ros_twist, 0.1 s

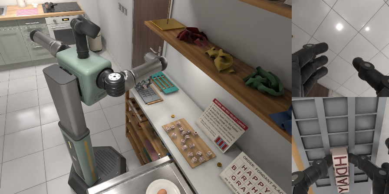R 580 -50 72, -4 8 -100, -91 41 7, 18, tips 0 -19 143, 23 78 145, 0 17 146, -23 78 145. L 250 699 -5, -1 0 -100, -19 98 0, 40, tips 0 29 145, 23 -28 147, 0 -28 147, -23 -28 147. Base. Camera -474 -856 1104, 60 45 -66, 64 -76 6

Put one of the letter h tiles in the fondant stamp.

right_twist: {linear: {x: -0.004, y: 0.007, z: -0.003}, angular: {x: -0.07, y: -0.04, z: 0.00}}
right_gripper: {position: 0.018}
right_thumb: {thumb_x: 0.000, thumb_y: 0.000, thumb_z: 0.000}
right_index: {index_x: 0.000, index_y: 0.000, index_z: 0.000}
right_middle: {middle_x: 0.000, middle_y: 0.013, middle_z: -0.007}
right_ring: {ring_x: 0.000, ring_y: 0.000, ring_z: 0.000}
left_twist: {linear: {x: 0.000, y: 0.000, z: 0.000}, angular: {x: 0.00, y: 0.00, z: 0.00}}
left_gripper: {position: 0.040}
left_thumb: {thumb_x: 0.000, thumb_y: 0.000, thumb_z: 0.000}
left_index: {index_x: 0.000, index_y: 0.000, index_z: 0.000}
left_middle: {middle_x: 0.000, middle_y: 0.000, middle_z: 0.000}
left_ring: {ring_x: 0.000, ring_y: 0.000, ring_z: 0.000}
cmd_vel: {linear: {x: 0.000, y: 0.000}, angular: {z: 0.00}}
